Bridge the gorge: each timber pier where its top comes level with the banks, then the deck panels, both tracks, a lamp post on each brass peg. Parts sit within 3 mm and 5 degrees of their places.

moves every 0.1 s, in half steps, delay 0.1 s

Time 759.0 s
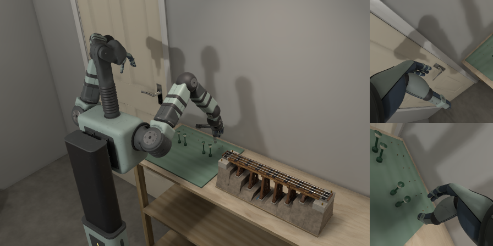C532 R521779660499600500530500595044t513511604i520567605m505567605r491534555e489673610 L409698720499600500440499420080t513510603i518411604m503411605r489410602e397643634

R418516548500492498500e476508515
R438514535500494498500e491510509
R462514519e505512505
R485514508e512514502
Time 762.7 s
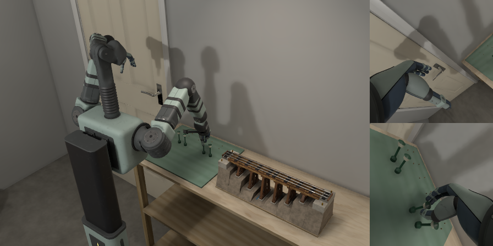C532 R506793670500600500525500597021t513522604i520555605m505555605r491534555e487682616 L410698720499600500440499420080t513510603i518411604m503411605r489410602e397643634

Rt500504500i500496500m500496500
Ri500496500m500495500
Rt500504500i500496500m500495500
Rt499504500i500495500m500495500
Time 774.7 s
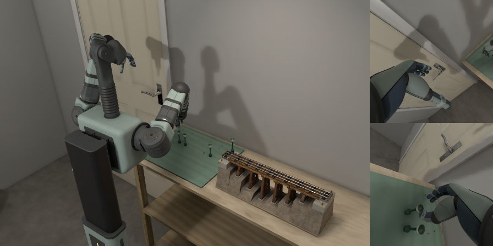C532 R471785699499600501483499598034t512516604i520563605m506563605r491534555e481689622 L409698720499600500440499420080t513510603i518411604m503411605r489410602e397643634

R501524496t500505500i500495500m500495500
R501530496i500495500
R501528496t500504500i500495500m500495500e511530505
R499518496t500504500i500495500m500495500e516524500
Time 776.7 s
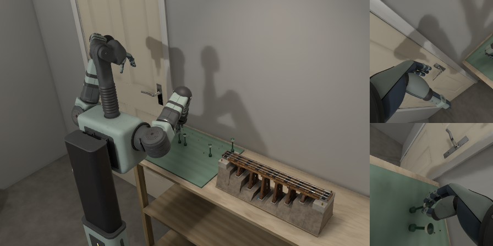C532 R471793699500600500483500598008t512527604i521547605m505547605r491534551e483695623 L409698720499600500440499420080t513510603i518411604m503411605r489410602e397643634

R499494496r500501498
R499476496
R500452498
R500422498i498492498r500501498
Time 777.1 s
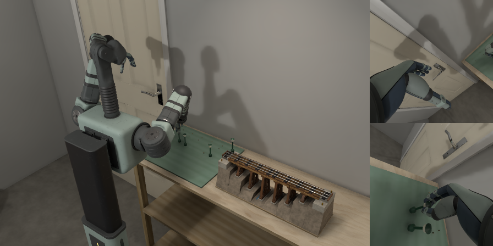C532 R471790699500600500483500598008t512527604i521547606m506548605r491535549e483694623 L409698720499600500440499420080t513510603i518411604m503411605r489410602e397643634

R501402494500498500500
R508396483t502508498
R517404465500496500500
R532428441500492500500
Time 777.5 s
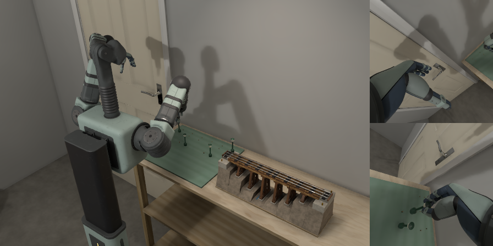C532 R472770697500600500482500598008t512527604i521547606m506547605r491536547e483680617 L409698720499600500440499420080t513510603i518411604m503411605r489410602e397643634

R545454419498488500500t503510497m500497499r500501500
R554470408498488500500t503511497i497492496
R556476406500488500500t503513496
R554478406500486502500i497491496m499496499
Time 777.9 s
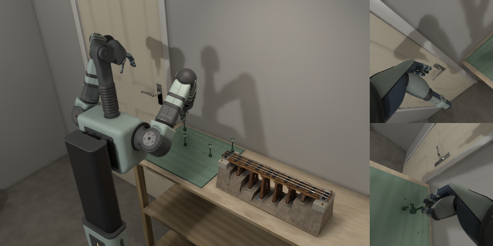C532 R482761680501600499474501597008t512526604i520547606m506547605r491536547e489666605 L409698720499600500440499420080t513510603i518411604m503411605r489410602e397643634

R552478408500486500500e548476427
R552478406500488500500
R552478406498488500500
R554476408498488500500
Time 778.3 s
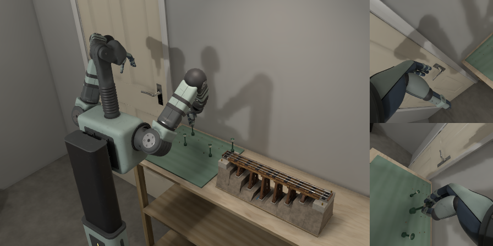C532 R493756661500600500466500594007t513527604i519547606m505547605r491536547e499660589 L410698720499600500440499420080t513510603i518411604m503411605r489410602e397643634

R554476408500486500500
R552478408500486500500
R552478408498488500500
R554478408498488500500
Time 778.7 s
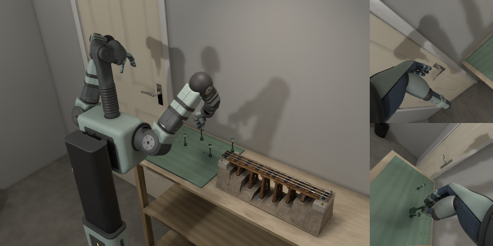C532 R505751641500600500457500590007t513527604i519547606m505547605r491536547e504656571 L410698720499600500440499420080t513510603i518411604m503411605r489410602e397643634

R552478408498488500500
R552478408500488500500
R552478408500488500500
R554482408498488498500
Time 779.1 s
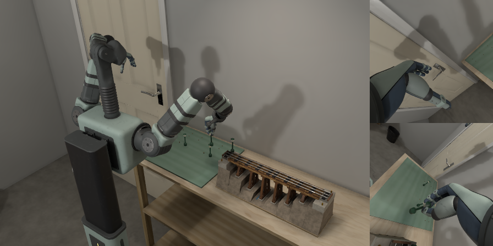C532 R516747622500600501449499586007t513527604i519547606m505547605r491536547e504655555 L410698720499600500440499420080t513510603i518411604m503411605r489410602e397643635

R551490412498488498500
R537512434498490500500
R523532461
R510536483498498498500t501512497m500498499
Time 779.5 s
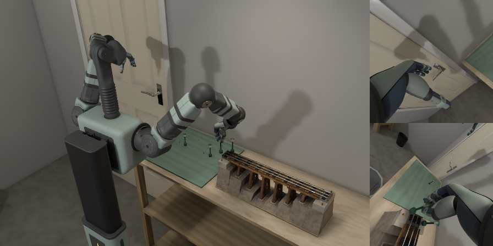C532 R525747606500600500443500582007t513527604i519547606m505547605r491536547e504655545 L410698719499600500440499420080t513510603i518411604m503411605r489410602e397643635

R503524494
R498512498
R496504499
R496500499
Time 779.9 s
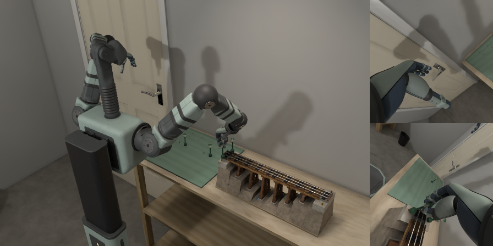C532 R527752604500600499442501582007t512527605i519547606m505547605r491536547e507657546 L410698720499600500440499420080t513510603i518411604m503411605r489410602e397643635

hold
hold
hold
hold
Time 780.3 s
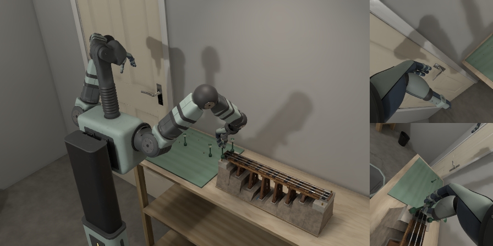C532 R527752604500600499442501582007t512527605i519547606m505547605r491536547e507657547 L410698719499600500440499420080t513510603i518411604m503411605r489410602e397643635

hold
R494498501
hold
R494500501
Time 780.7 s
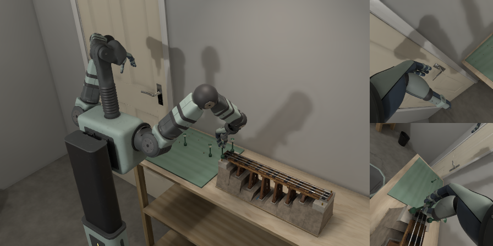C532 R526752605500600499442501582007t512527605i519547606m505547605r491536547e507657547 L410698720499600500440499420080t513510603i518411604m503411605r489410602e397643635

hold
hold
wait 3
R496500499
R494504499
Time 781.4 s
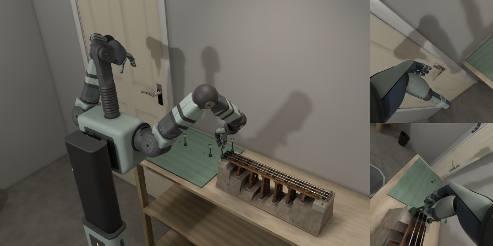C532 R526752605500600499442501582007t512527605i519547606m505547605r491536547e507657547 L410698720499600500440499420080t513510603i518411604m503411605r489410602e397643635

R494508499
R494510499
R496510501
R496510501
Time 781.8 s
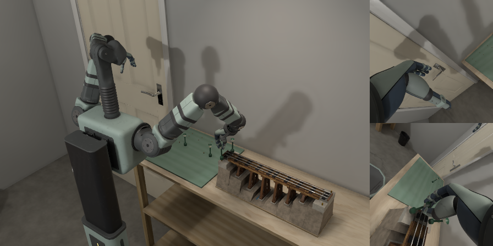C532 R525754605500600499442501582007t512527605i519547606m505547605r491536547e507658547 L410698720499600500440499420080t513510603i518411604m503411605r489410602e397643635

R498510498
R498510498
R498506498
hold
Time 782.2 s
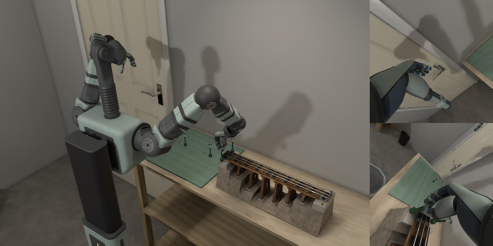C532 R525757605500600499442501582007t512527605i519547606m505547605r491536547e508659548 L410698720499600500440499420080t513510603i518411604m503411605r489410602e397643635

hold
Rt502508498i499492497m500498499
Rt500502500i500498500m500499500
Rt500499500i500501500m500501500
hold
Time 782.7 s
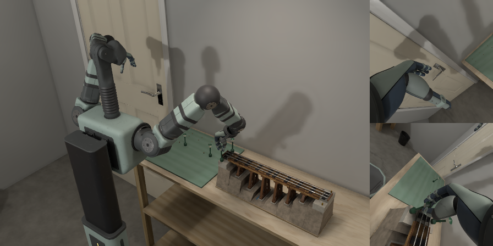C532 R525757605500600499442501582008t512526605i520547606m505547605r491536547e509659548 L410698720499600500440499420080t513510603i518411604m503411605r489410602e397643635

Ri499501500m500501500
Rt500499500i499501500m500502500
Rt500497500i499504500m500504500
Rt501493500i500510499m500509500r500499503
